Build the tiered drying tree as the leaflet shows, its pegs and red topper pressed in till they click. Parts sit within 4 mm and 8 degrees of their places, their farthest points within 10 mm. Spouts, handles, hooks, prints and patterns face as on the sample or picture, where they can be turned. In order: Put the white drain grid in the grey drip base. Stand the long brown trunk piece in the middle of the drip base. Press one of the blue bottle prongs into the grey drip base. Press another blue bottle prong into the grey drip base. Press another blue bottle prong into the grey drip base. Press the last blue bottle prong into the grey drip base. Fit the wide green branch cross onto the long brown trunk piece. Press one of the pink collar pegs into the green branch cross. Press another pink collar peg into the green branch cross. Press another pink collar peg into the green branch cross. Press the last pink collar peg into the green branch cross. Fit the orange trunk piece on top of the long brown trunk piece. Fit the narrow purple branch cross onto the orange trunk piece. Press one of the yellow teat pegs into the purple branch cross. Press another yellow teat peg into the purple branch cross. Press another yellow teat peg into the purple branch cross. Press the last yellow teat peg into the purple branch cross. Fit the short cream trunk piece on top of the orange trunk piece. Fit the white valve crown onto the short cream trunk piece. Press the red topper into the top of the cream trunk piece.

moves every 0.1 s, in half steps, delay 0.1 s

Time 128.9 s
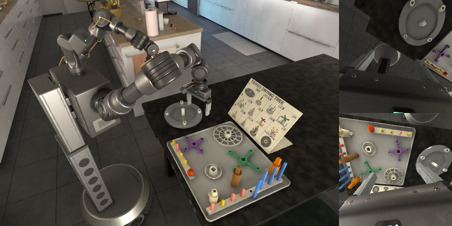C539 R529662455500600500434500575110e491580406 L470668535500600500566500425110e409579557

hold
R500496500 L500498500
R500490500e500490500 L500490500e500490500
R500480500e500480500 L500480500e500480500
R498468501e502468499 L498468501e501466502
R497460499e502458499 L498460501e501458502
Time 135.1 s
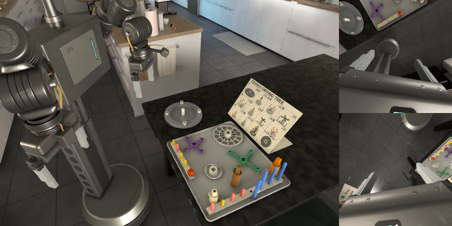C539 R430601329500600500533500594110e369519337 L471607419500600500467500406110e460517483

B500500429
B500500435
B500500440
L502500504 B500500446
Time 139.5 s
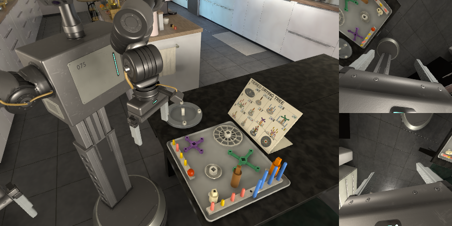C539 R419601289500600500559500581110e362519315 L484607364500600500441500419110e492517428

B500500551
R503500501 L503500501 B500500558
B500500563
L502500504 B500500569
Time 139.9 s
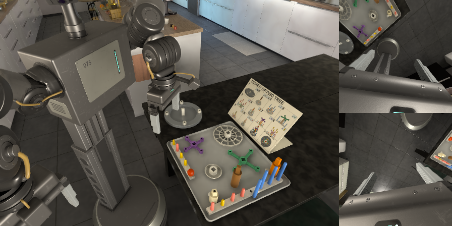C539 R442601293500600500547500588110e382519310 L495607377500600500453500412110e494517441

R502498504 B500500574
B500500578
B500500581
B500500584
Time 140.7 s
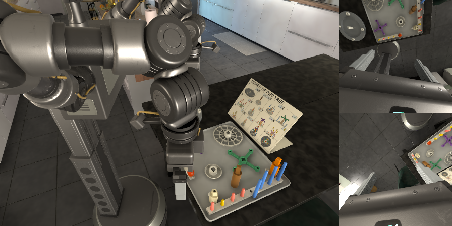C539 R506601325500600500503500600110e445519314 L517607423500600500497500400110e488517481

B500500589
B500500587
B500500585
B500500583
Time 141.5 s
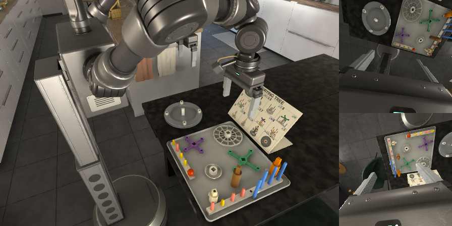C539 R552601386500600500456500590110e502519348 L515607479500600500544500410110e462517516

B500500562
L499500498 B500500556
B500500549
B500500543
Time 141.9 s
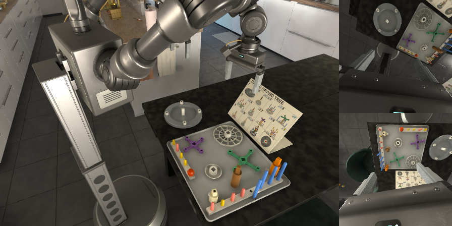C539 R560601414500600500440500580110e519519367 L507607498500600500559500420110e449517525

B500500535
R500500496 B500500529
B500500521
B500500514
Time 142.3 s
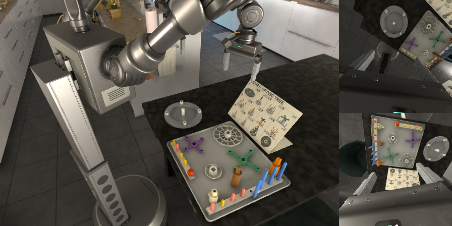C539 R563601431500600500432500573110e527519380 L501607509500600500568500426110e441517529

R498500496 L500500496
hold
hold
hold
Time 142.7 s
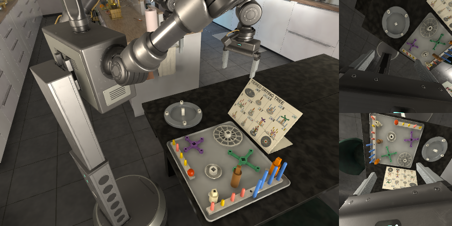C539 R563601434500600500430500572110e528519383 L500607511500600500570500428110e439517530

hold
hold
hold
L499500498
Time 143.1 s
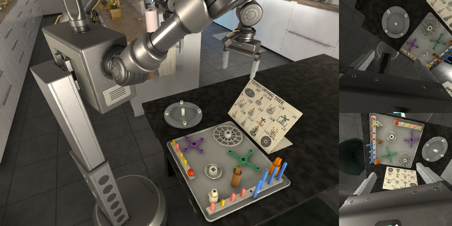C539 R563601434500600500430500572110e528519382 L500607510500600500570500428110e439517529

L500504494496496502500
L499508487492494501500
L499512481487488501500
L498514475484484502500
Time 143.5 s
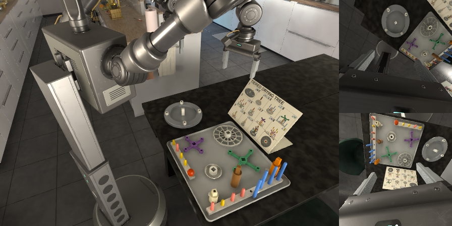C539 R563601434500600500430500572110e528519382 L500607509499600498571499429110e439518530

L497518467478480505500
L498518460473476507500
L498518453469472509500
L496516450466466512500
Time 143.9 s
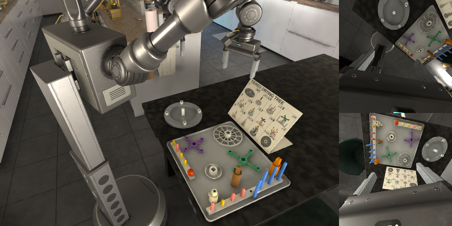C539 R563601434500600500430500572110e528519382 L499611503497599485579493439110e441523537

L496514448463462515500
L496510450460458519500e513582573
L499506451455454523500
L499500457453450528500
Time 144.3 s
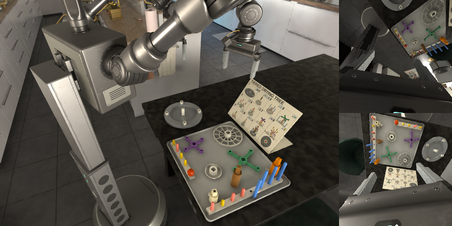C539 R563601434500600500430500572110e528519382 L499613493495592461592489462110e443535549

L502494462451448533500
L504488472449446539500
L506486482448444546500e485634573
L508486499446442553500
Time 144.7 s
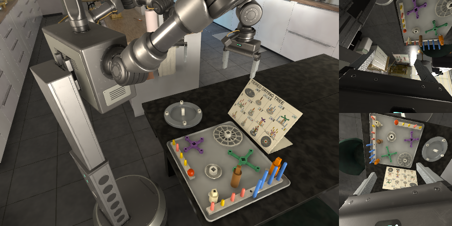C539 R563601434500600500430500572110e528519382 L499612486495575434600503497110e443554563

L510488513446442557500
L512490530444442562500
L510498546443444567500
L510506561440446570500e436652538
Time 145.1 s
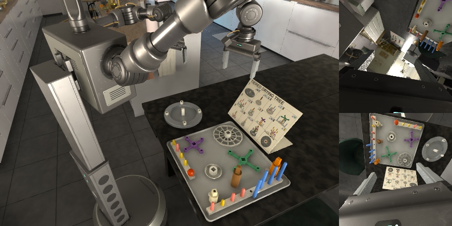C539 R563601434500600500430500572110e528519382 L501610488503546411587543525110e438581575

L507518575440448575500e425654527
L504528587440452575500e416648516
L498542598439456577500e405638507
L489554604439458577500e398630499
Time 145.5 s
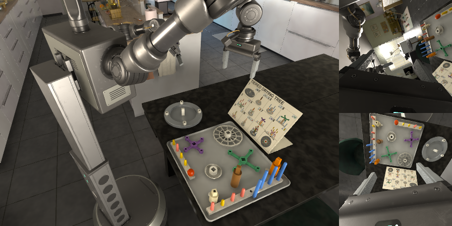C539 R563601434500600500430500572110e528519382 L503613503523512404540589521110e420615581

L480566608439460577500e390620492
L470574610439464577500e388608486
L461582609440466575500e386594480
L452588604440468570500
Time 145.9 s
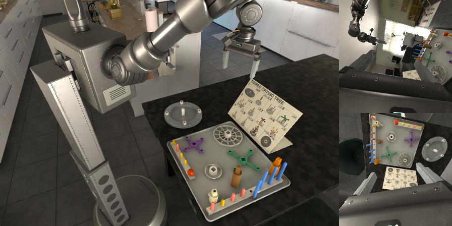C539 R563601434500600500430500572110e528519382 L499626524546493412488598486110e398636579

L444590599443470567500
L435592594444472562500
L428590588447474559500
L425588579449476554500
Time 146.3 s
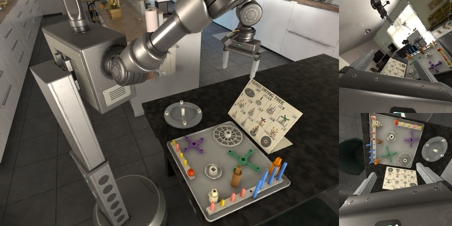C539 R563601434500600500430500572110e528519382 L490641541565488425459577452110e382645575

L425582570454478550500
L425576564456480546500
L428568556460482540500
L431560548464484534500
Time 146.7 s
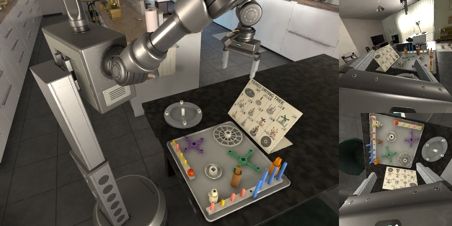C539 R563601434500600500430500572110e528519382 L474659556580492441447537424110e359651569

L436552540467486531500e442508474
L446542531474488526500
L454534526479490522500
L463526520484492518500
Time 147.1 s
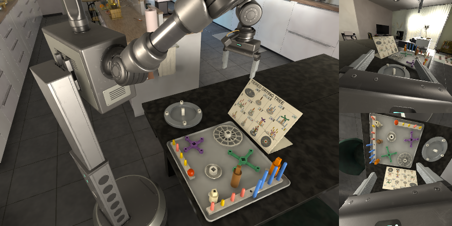C539 R563601434500600500430500572110e528519382 L462668564586497449450510414110e349652564

L474518515488494512500
L484512509492496508500
hold
L498500501
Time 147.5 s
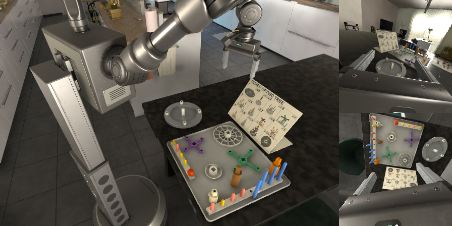C539 R563601434500600500430500572110e528519382 L458672566588500453453500412110e346651563

hold
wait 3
R502500495
R505502487502500499500
R510504476504502500500
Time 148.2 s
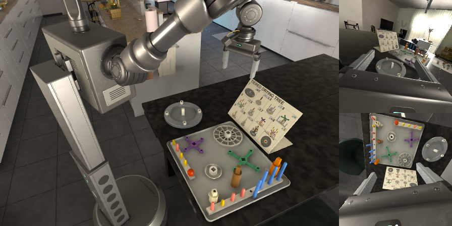C539 R563601433500600500430500572110e528519382 L458672567588500453453500412110e346651563

R515508468509502501500
R519510457511504500500e493520453
R522516448511504500500e490524446
R521522441513502501500e490532439
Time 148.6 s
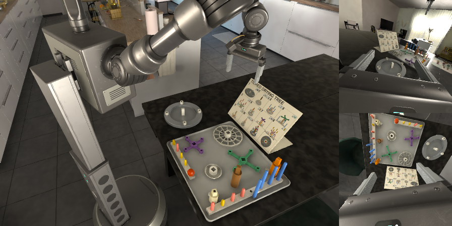C539 R566602427500600506432496573110e528522376 L458671566588500453453500412110e346651563

R520532438516502502500e492546430
R518544438516500502500e493556425
R515556437519498503500e493566427
R511570443519496503500
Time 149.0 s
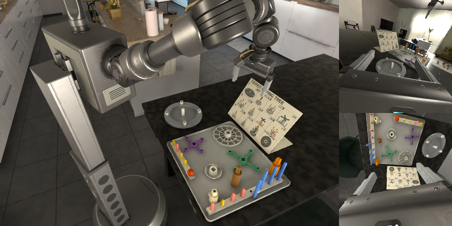C539 R570609416499599516432488573110e526530363 L458671567588500453453500412110e346651563

R507582454521494504500
R500596470522490506500
R495606487522484506500e510610452
R488616507522480506500e517616467
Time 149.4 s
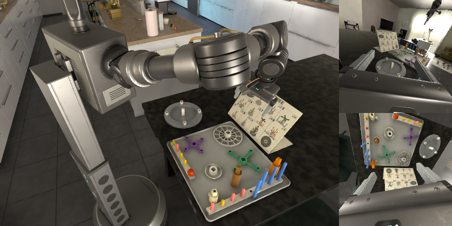C539 R570625408494595530429475566110e525546350 L458671566588500453453500412110e346651563

R482620529524474505500e523624482
R474622552524470505500e529626503
R470616573520464502500e538618519
R466610590518460501500e543614536
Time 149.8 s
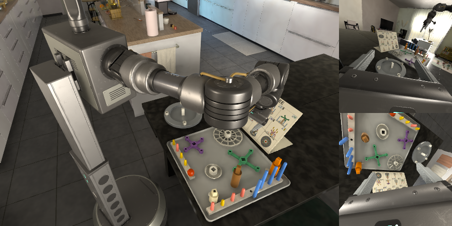C539 R566651416483588543419462545110e531575347 L458671566588500453453500412110e345652563

R464596600516456498500e548598552
R461586605514454496500e549582566
R463570609510452494500e554564582
R463560609507450491500e554552592
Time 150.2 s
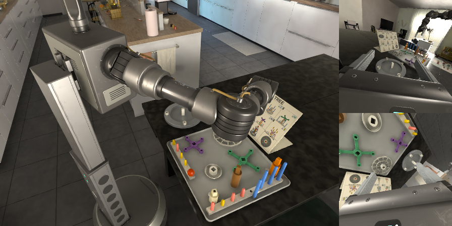C539 R559667435471585545409461515110e541591359 L458672566588500453453500412110e346652563

R466548605505446487500e552536600
R472538598504444483500e549516603
R479526591500444480500e547500608
R489516583497446477500e540486607
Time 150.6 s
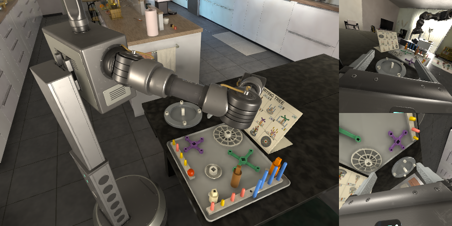C539 R554675454465587535407470480110e550596378 L458671566588500453453500412110e346651563

R498508572496446474500e536474606
R508500560495448472500e532462602
R516492550492452471500e525450596
R525486539490456472500e517446588
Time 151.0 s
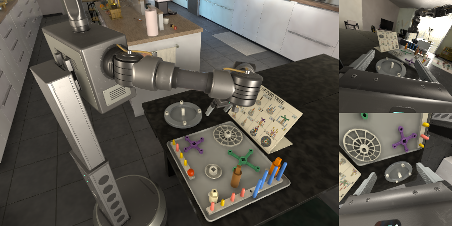C539 R554676466470593523413483453110e555592393 L458672567588500453453500412110e346651563

R533480532490460472500e513446579
R536476524490462472500e507444569
R540472518489466474500e502444562 Le500502500
R540470514490472476500e498444553
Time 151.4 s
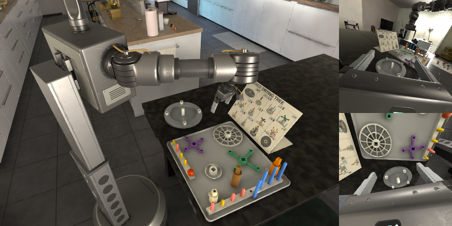C539 R562671472485598509428495431110e558579411 L458671567588500453453500412110e346650563

R537474511489476479500e497454549
R532470508492480482500e495458539
R526476506493484483500e495466530
R522484502495490487500e496478521
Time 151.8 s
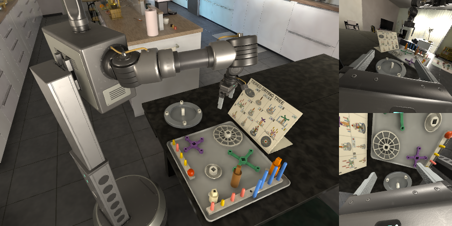C539 R567667473495600502437499422110e557572418 L458671567588500453453500412110e346651563

R515488500497494493500e498484510
hold
R502498499
hold
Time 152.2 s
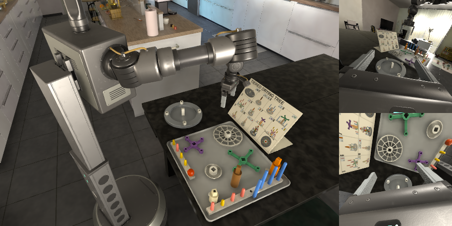C539 R570665473500600500440500420110e557569420 L458672566588500453453500412110e346651563

hold
R505518502500492500460 L496520502500500500460
R513538505499484498460 L493544505500500500460
R524570510499474498460 L492568506500500500460
R530592514500468500471 L493576505
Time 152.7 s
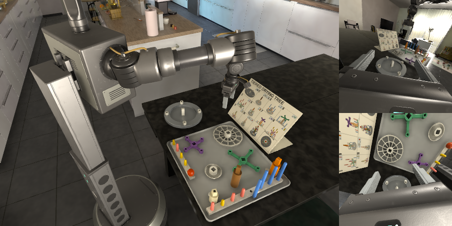C539 R571669474500600500446500416082e557571421 L457676567588500453453500412110e346652563

R530610514500466500500 L503568501
R529614512500468500500 L511550495500500500460
R524618510500472500500 L512528493500500500460
R520618507502476499500 L505512496502500499460
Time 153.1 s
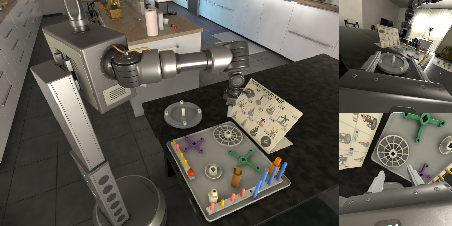C539 R577690477500600499465499406060e556582430 L458688567588499453453500412071e352653564

R512618504502482499500 L500502500500500500460
R508610503501488497500e476598530 L500500500500500500460
R503592503 L500498500500500500466
R503568501
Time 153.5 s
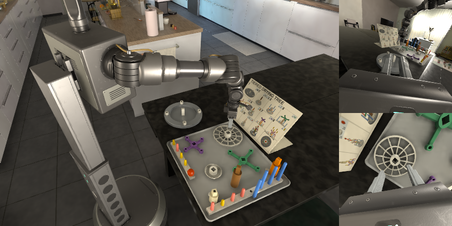C539 R579711478500600500476500403060e553599438 L458689567588500453453500412012e353653564

R502536499
hold
hold
hold
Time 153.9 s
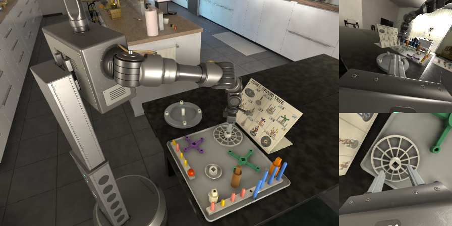C539 R580718477500600500476500403060e550608440 L458689567588500453453500412000e353653564

hold
R501520502
R499542503
R498562501
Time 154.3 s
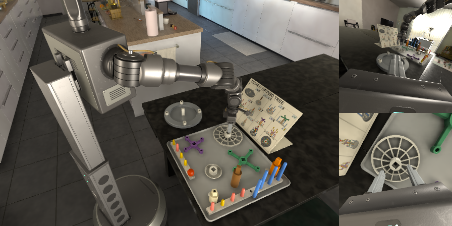C539 R579721478500600500476500403060e548611442 L458689567588500453453500412000e353653564

R500564500
R500556500
R498540501
R500520500 L499500498
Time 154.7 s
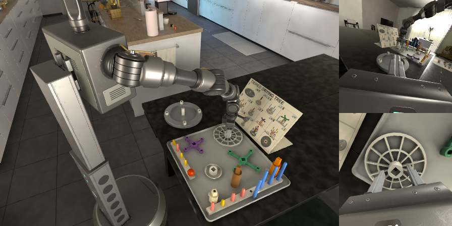C539 R579731478500600500476500403060e543619446 L458689567588500453453500412000e353653564

hold
hold
R500500500500500500460
R500500500500500500460
R500500500500500500460
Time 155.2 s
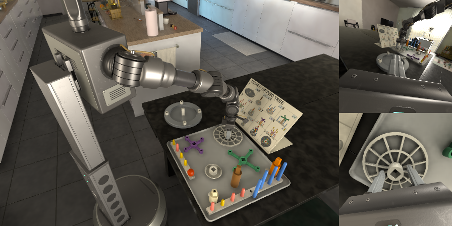C539 R579733478500600500476500403060e541622448 L458689567588500453453500412000e353653564

R500500500500500500460
R500500500500500500461
hold
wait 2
R500476500
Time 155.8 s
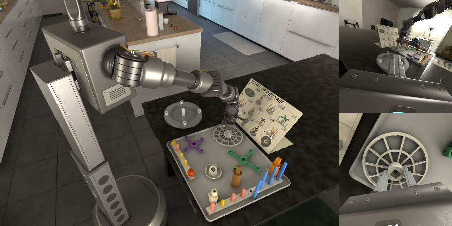C539 R579733478500600500476500403038e541622448 L458689567588500453453500412000e353653564

R498450501
R492416508
R478404514501502502500
R460402530501504502500
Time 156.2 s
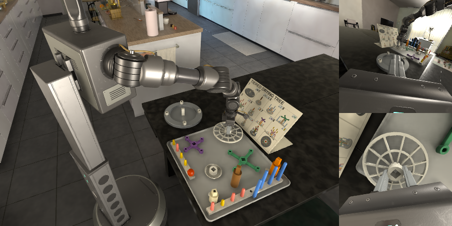C539 R579723478501600500475500403038e546614443 L458689567588500453453500412000e353653564

R444416543498508501500
R425436559498510501500
R413454571500512500500e497470534
R404472577501512502500
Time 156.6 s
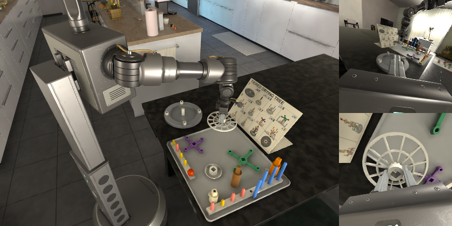C539 R565707489501600500469500405038e551601442 L458689567588499453453500412000e353653564

R401486580501512502500
R397498580501514502500
R397506580500514500500
R397510580500514500500
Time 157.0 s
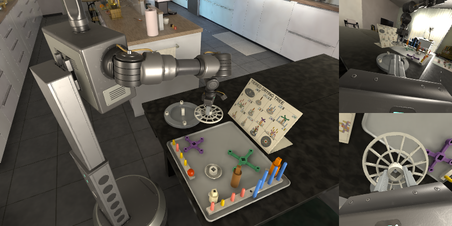C539 R549706502500600500462500407038e548601450 L458689567588500453453500412000e353653564

R398512582500514500500
R398514582500514500500
R401514580500512500500e434520582
R402516578500512500500
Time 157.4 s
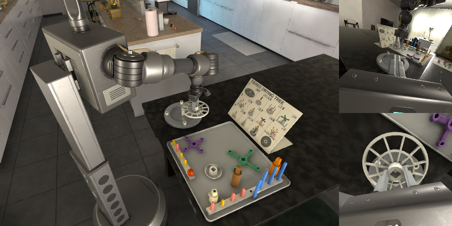C539 R530708517500600500454500411038e538606464 L458689567588500453453500412000e353653564

R410518570500512500500
R431522553500510500500
R457526533
R484520513
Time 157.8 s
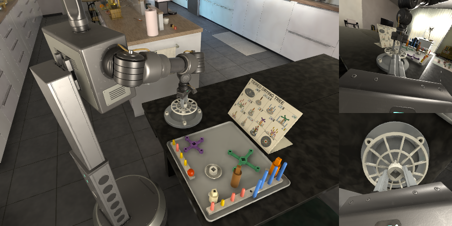C539 R514713530500600499448500415038e523612479 L458689567588499453453500412000e353653564

hold
R500500500
hold
hold
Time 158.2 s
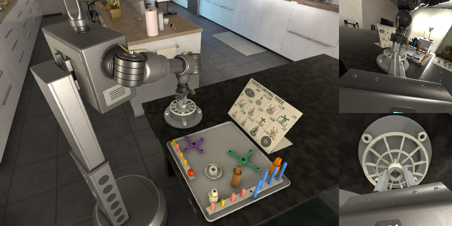C539 R513714531500600500448500415038e522613480 L458689566588500453453500412000e353653564

hold
R501508502500502500500
R503518501
R502524499
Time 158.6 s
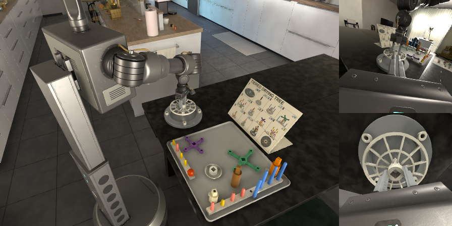C539 R513715531500600500447500415038e522613480 L458689567588500453453500412000e353653564

R502524499
R500530500
R500536500
R500544500
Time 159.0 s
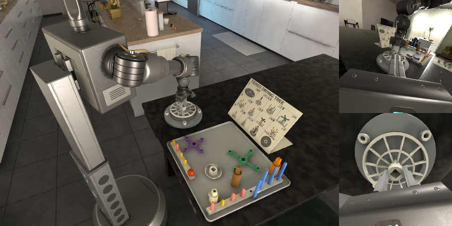C539 R513720531500600500447500415038e519616481 L458689567588500453453500412000e353653564

R500546500502500499500
R499548498
R500542500
R500528500
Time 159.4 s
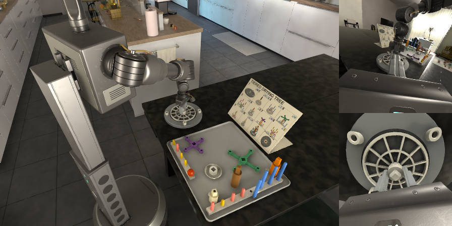C539 R513729531500600500447500415038e513622481 L458689567588500453453500412000e353653564

hold
hold
hold
R500506500500500500521
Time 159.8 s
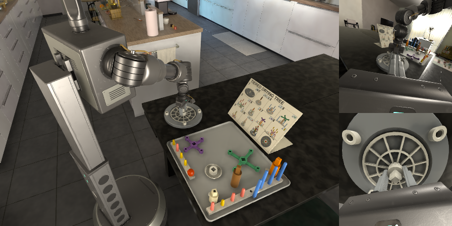C539 R513731531500600500447500415038e510624482 L458689566588500453453500412000e353653564

hold
hold
hold
hold
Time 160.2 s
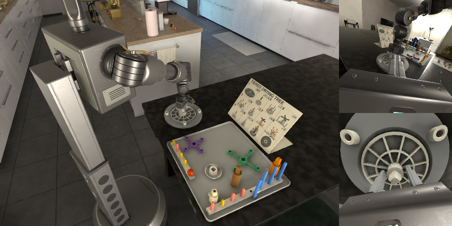C539 R513732531500600500447500415059e510625482 L458689567588499453453500412000e353653564

hold
hold
hold
hold
